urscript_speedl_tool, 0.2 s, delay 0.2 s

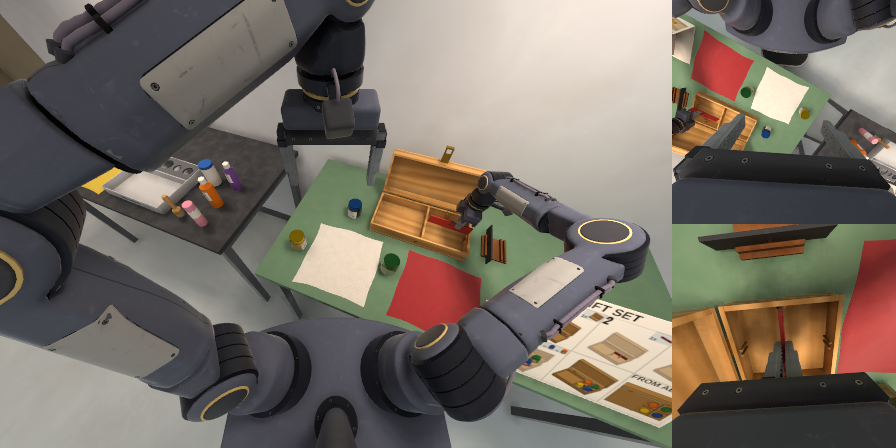R 462 699 481, -4 100 1, -39 0 -92, 4. L -6 248 265, 0 100 0, -100 0 0, 110. Base. Head 0 55. Camera 787, 0 82 57, 100 0 0

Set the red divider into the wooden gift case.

speedl(in_tool([0.004, -0.001, 0.003, 0.00, 0.05, 0.01]), a=5) # right
rq_move(255) # right
speedl(in_tool([0.000, 0.000, 0.000, 0.00, 0.00, 0.00]), a=5) # left
rq_move(0) # left
set_base([0.000, 0.000, 0.00])
set_head([0.00, 0.00])
